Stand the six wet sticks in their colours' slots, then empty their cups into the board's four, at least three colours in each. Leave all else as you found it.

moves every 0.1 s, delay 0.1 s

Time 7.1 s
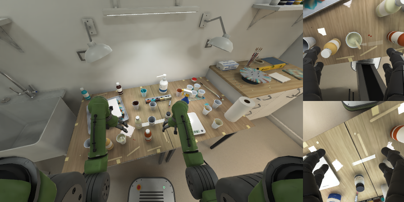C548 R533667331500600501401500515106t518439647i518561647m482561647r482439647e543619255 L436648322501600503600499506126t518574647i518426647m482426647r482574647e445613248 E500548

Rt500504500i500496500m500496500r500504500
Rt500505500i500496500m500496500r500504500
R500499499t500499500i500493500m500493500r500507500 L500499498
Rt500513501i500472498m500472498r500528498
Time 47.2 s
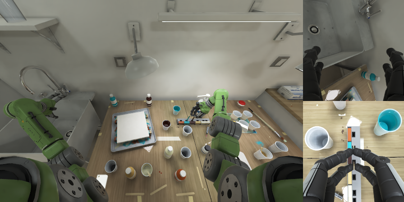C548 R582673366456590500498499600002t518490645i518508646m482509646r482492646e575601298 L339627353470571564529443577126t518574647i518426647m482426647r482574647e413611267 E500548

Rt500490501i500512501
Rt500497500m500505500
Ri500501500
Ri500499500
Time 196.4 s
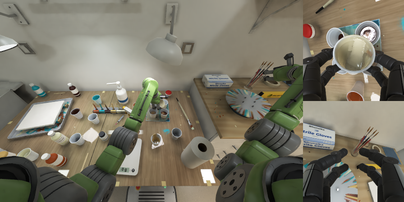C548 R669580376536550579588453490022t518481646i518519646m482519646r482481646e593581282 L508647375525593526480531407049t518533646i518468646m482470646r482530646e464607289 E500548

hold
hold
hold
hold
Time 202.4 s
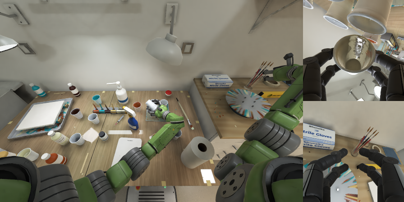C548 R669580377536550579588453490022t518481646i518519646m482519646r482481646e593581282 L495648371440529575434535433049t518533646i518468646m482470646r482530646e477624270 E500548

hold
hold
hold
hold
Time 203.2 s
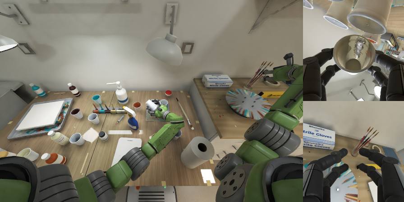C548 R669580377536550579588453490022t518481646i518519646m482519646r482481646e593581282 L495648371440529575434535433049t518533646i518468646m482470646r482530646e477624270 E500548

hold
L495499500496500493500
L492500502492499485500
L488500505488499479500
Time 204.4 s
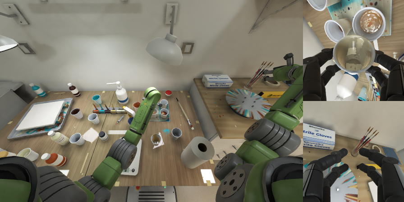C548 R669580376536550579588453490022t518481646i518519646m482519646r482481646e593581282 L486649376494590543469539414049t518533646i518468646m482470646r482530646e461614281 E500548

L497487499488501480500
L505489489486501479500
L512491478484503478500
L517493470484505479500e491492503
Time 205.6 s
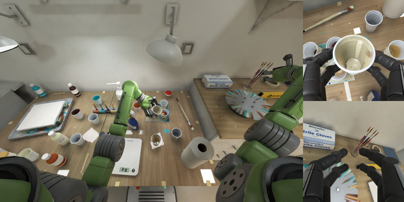C548 R669581376536550579588453490022t518481646i518519646m482519646r482481646e593582282 L503641348561579490474508404049t518533646i518468646m482470646r482530646e452607280 E500548

L513497473493505491500
L512497474494505492500
L511497474495505493500
L511497473495505493500
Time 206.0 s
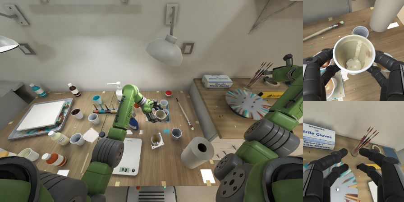C548 R669581376536550579588453490022t518481646i518519646m482519646r482481646e593582282 L508640339567571481469504405049t518533646i518468646m482470646r482530646e452608275 E500548

L512496471495506493500
L514495464495507493500e501506485
L516494457495508493500e501510481
L515494456496508494500
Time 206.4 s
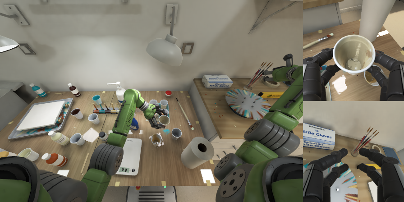C548 R669580376536550579588453490022t518481646i518519646m482519646r482481646e594581282 L515637324572563470460501408049t518533646i518468646m482470646r482530646e452610267 E500548

L513494461498508496500
L510496470498506498500
L506497480499504499500
L502499490499503499500
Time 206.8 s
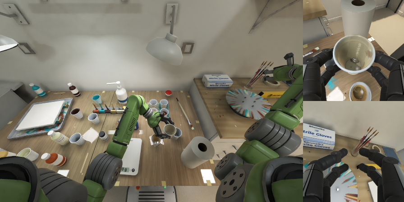C548 R669580377536550579588453490022t518481646i518519646m482519646r482481646e594581282 L520635309571558461452500413049t518533646i518468646m482470646r482530646e452610261 E500548

L500500496
hold
L499499499
hold
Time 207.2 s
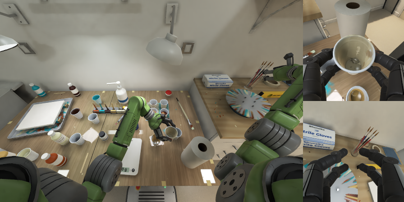C548 R669580377536550579588453490022t518481646i518519646m482519646r482481646e594581282 L521635308571557459450500413049t518533646i518468646m482470646r482530646e452610261 E500548

Le500509501
Le500510501
hold
B495503500
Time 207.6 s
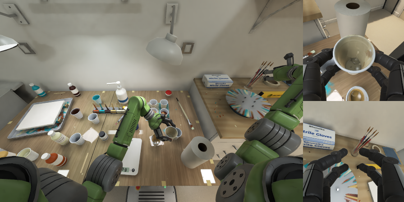C548 R669580377536550579588453490022t518481646i518519646m482519646r482481646e594581282 L521635308571557459450500413049t518533646i518468646m482470646r482530646e452611261 E500548

B485509500
B471517500
B460523500
B453527500
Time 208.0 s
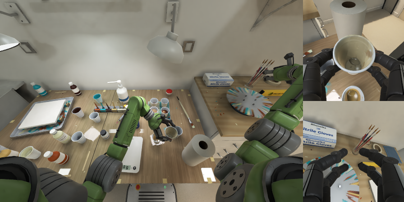C549 R669581375536551578588453490022t518481646i518519646m482519646r482481646e590581276 L520635306571557459450499413049t518533646i518468646m482470646r482530646e449611255 E500548

B452528500
B456525500
B465520500
B477513501
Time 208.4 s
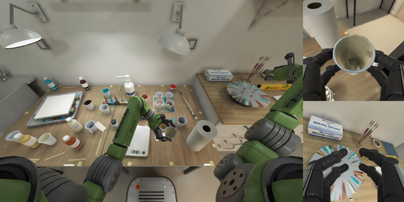C548 R670578377536550579588453490022t518481646i518519646m482519646r482481646e594581283 L521634309571557460450501413049t518533646i518468646m482470646r482530646e453612262 E500548

B491506500
hold
hold
hold
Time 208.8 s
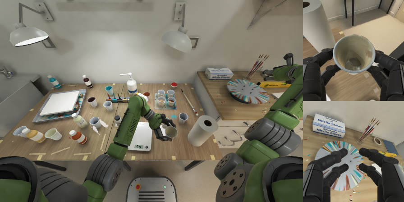C548 R670580377536550579588453490022t518481646i518519646m482519646r482481646e594581283 L521635308571557459450500413049t518533646i518468646m482470646r482530646e452611262 E500548

hold
hold
hold
hold
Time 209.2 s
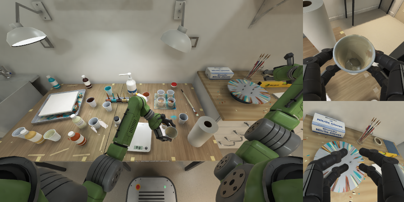C548 R669579376536550579588453490022t518481646i518519646m482519646r482481646e594581282 L521635308571557459450500413049t518533646i518468646m482470646r482530646e452611261 E500548

hold
hold
hold
hold
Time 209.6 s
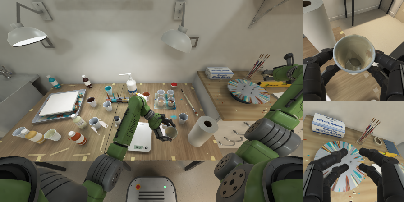C548 R669580377536550579588453490022t518481646i518519646m482519646r482481646e593581282 L520635308571557459450500413049t518533646i518468646m482470646r482530646e452611261 E500548

hold
hold
hold
hold
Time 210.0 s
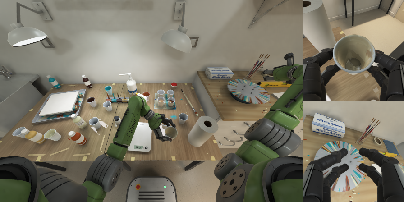C548 R669580377536550579588453490022t518481646i518519646m482519646r482481646e594581282 L521635308571557459450500413049t518533646i518468646m482470646r482530646e452611261 E500548

hold
hold
hold
L499510499
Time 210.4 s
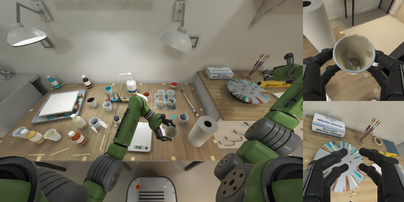C548 R669580377536550579588453490022t518481646i518519646m482519646r482481646e594581282 L521635308571557459450500413049t518533646i518468646m482470646r482530646e452611261 E500548

L499523500
L498535500
L498542500
L498546500
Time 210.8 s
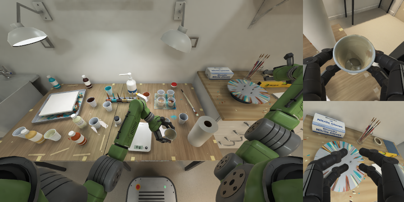C548 R669580377536550579588453490022t518481646i518519646m482519646r482481646e594581282 L520646308571557459450500413049t518533646i518468646m482470646r482530646e452617261 E500548

L499545500
L499540499
L499534499
L499525499
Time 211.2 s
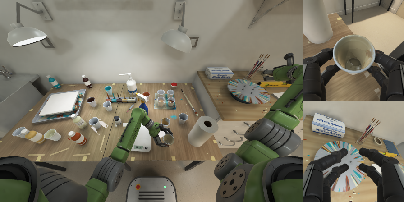C548 R669580377536550579588453490022t518481646i518519646m482519646r482481646e594581282 L520665308571557459450499413049t518533646i518468646m482470646r482530646e452623261 E500548

L499516499
L499512499
L499509499
L499506499
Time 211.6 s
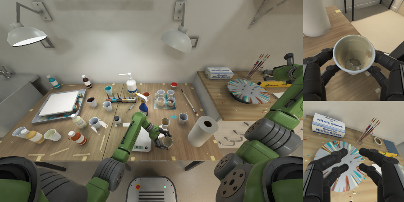C548 R669580377536550579588453490022t518481646i518519646m482519646r482481646e594581282 L520673308571557459450500413049t518533646i518468646m482470646r482530646e452625261 E500548

hold
hold
hold
Lt500498500i500503500m500502500r500498500
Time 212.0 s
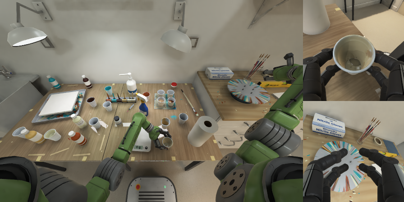C548 R669580377536550579588453490022t518481646i518519646m482519646r482481646e594581282 L520673308571557459450500413049t518533646i518468646m482470646r482530646e452625261 E500548

Lt500499500i500501500m500501500r500499500
Lt500501500i500499500m500499500r500501500
Lt500502500i500498500m500498500r500502500
Lt500503500i500498500m500497500r500503500
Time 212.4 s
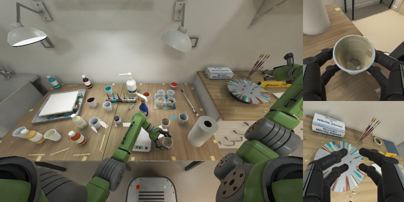C548 R669580377536550579588453490022t518481646i518519646m482519646r482481646e594581282 L520673308571557459450500413052t518535646i518467646m482469646r482531646e452625261 E500548

Lt500503500i500497500m500497500r500503500
Lt500508500i500491500m500489500r500510500
Lt500513500i500486500m500484500r500515500
Lt500512500i500486500m500485500r500515500
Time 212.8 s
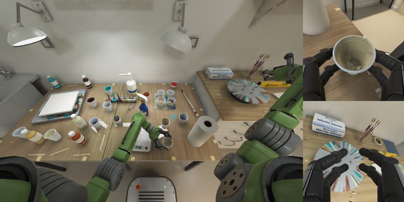C548 R669580377536550579588453490022t518481646i518519646m482519646r482481646e594581282 L520673308571557459450500413063t518540646i518462647m482463646r482537646e452625261 E500548

Lt500507500i500491500m500490500r500510500
hold
hold
hold
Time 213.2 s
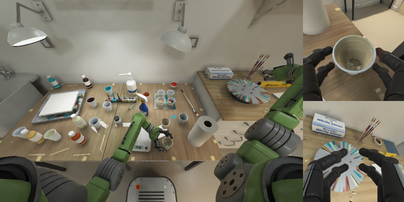C548 R669580377536550579588453490022t518481646i518519646m482519646r482481646e594581282 L520673308571557459450500413083t518550646i518451647m482451646r482549646e452625261 E500548

hold
hold
hold
L499486499t500502500i500497500m500497500r500503500e500500499
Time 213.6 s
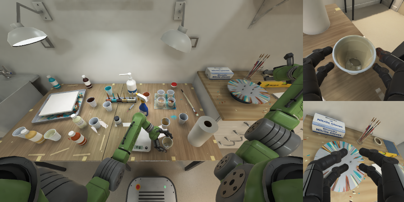C548 R669580377536550579588453490022t518481646i518519646m482519646r482481646e594581282 L520673308571557459450500413083t518550646i518451647m482451646r482549646e452625261 E500548

L499471499e499497497
L496458501501498500500t500502500i500498500m500498500
L492451504501496501500
L482448512502491502500
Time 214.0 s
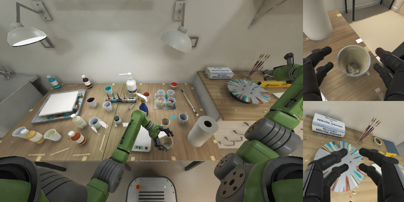C548 R669580377536550579588453490022t518481646i518519646m482519646r482481646e593581282 L519660309572558462452500412087t518551646i518448647m482448646r482552646e451622259 E500548

L473449520502486504500
L468450524502483505500
L467451525503483505500
L464455527504481505500
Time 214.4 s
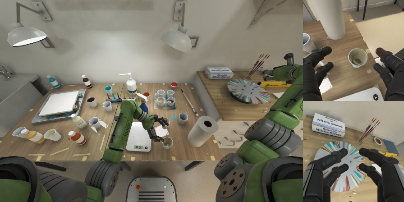C548 R669580377536550579588453490022t518481646i518519646m482519646r482481646e594581282 L506636320574565482475502403087t518552646i518448647m482448646r482552646e448614257 E500548

L460460529504480505500
L456468530504478506500
L452476531505477507500
L449483532505476507500
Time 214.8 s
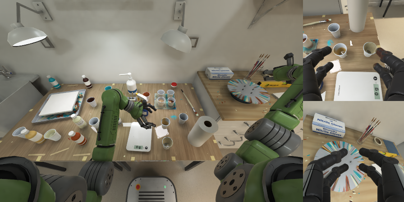C548 R670580377536550579588453490022t518481646i518519646m482519646r482481646e594581282 L488622334570571510507507401087t518552646i518448647m482448646r482552646e445609257 E500548

L448487532505476507500
L449491529505477507500
L452494526505478507500
L456497522504480506500
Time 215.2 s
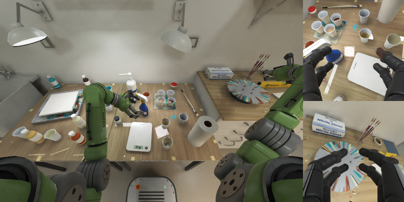C548 R670580377536550579588453490022t518481646i518519646m482519646r482481646e594581282 L466617348554576537539516409087t518552646i518448647m482448646r482552646e442608259 E500548

L458499520504482505500
L454500521504481506500
L448500523504479507500
L448501521505479506500
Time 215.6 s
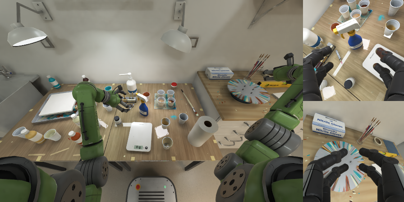C548 R670580377536550579588453490022t518481646i518519646m482519646r482481646e594581282 L446617358535577553561524425087t518552646i518448647m482448646r482552646e440610261 E500548

L451501519505480506500
L453501517504481506500
L452501516504481506500
L447501516504479507500
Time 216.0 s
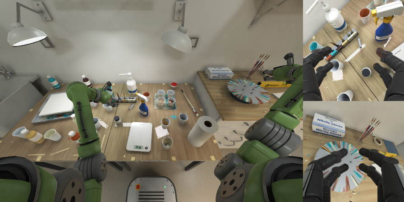C548 R670580377536550579588453490022t518481646i518519646m482519646r482481646e594581282 L424617366512575565578533446087t518552646i518448647m482448646r482552646e437611264 E500548

L442501516505477507500
L439500515505476507500
L439499513505476508500
L440497511505476508500
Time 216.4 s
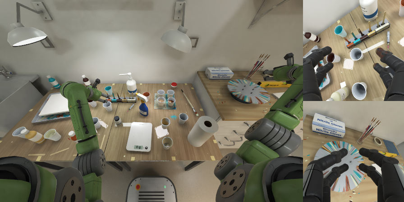C548 R670580377536550579588453490022t518481646i518519646m482519646r482481646e594581282 L402617372486572568587542473087t518552646i518448647m482448646r482552646e434612268 E500548

L441495509505477507500
L442491507505477507500
L444489506504478507500
L449489505504480507500
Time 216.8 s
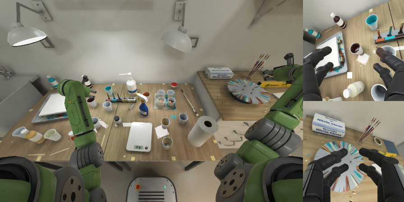C548 R670580377536550579588453490022t518481646i518519646m482519646r482481646e594581282 L376613375457565563586551506087t518552646i518448647m482448646r482552646e429611275 E500548

L455490503504482506500
L467492502503486505500
L479494501501491504500
L490497500501496502500
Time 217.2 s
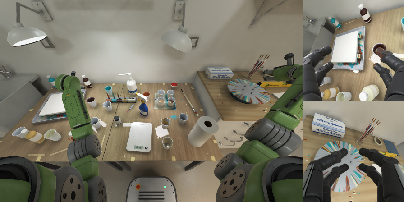C548 R670580376536550579588453490022t518481646i518519646m482519646r482481646e594581282 L358609376438558553577557528087t518552646i518448647m482448646r482552646e426608281 E500548

Le494519513
L499501499
hold
L499500500
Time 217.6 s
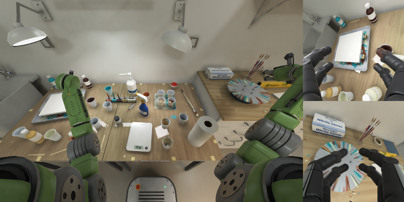C548 R670580376536550579588453490022t518481646i518519646m482519646r482481646e594581282 L357609376437557553577557530087t518552646i518448647m482448646r482552646e425608281 E500548

B505494500
B513484500
B523473500
L506499503 B530464500
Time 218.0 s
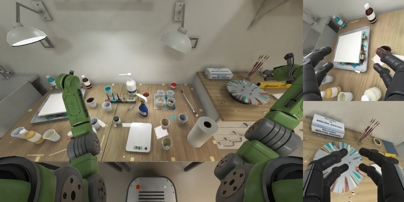C548 R670578377536550579587452490022t518481646i518519646m482519646r482481646e598581285 L358609378438558553577556530087t518552646i518448647m482448646r482552646e430608285 E500548

B536458500
B539454500
B539454500
B536457500
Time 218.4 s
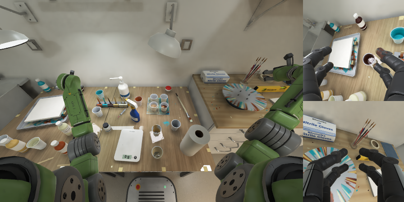C548 R670580377536551579588453490022t518481646i518519646m482519646r482481646e596581284 L357609377437557553577557529087t518552646i518448647m482448646r482552646e427608283 E500548

B531463500
B525470500
B516480501
B507492500
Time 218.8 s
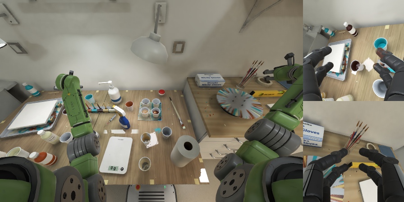C548 R669580376536551579588453490022t518481646i518519646m482519646r482481646e593581281 L356609376437557552577557529087t518552646i518448647m482448646r482552646e425608281 E500548

hold
hold
hold
hold
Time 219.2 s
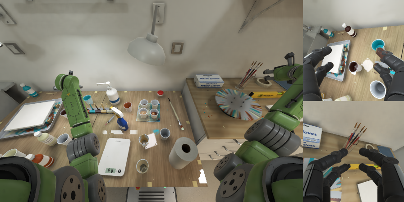C548 R669578376536550579588453490022t518481646i518519646m482519646r482481646e595581282 L357609376437557553577557530087t518552646i518448647m482448646r482552646e426608282 E500548

hold
hold
hold
hold
